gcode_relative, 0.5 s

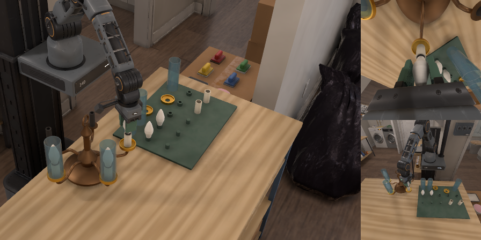R 508 -209 185, 0 0 -100, -88 47 0, 33. Base. Camera 1191 -1239 1259, -33 69 -64, 87 49 9

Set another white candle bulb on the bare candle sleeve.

G91 G1 X-0.4 Y0.1 Z-0.6 A0.2 B0.4 C-56.5 S28.4
